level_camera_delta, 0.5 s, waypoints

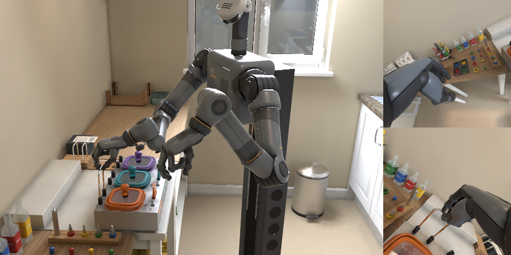R -329 678 1339, -38 92 -3, -92 -38 -5, 2, tips 17 37 123, 24 57 124, 6 55 124, -14 43 56. L -38 527 1007, 0 100 1, 93 0 36, 36, tips 17 -20 124, 26 -73 124, 6 -73 124, -13 -40 67. Base. Camera 1767, 0 36 93, 100 -1 0

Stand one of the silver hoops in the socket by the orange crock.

R500507500500500500498t500507498i500497499m500496498r500500500 L500500500500500500501t500500500i500500500m500499500r500500500 B500500500
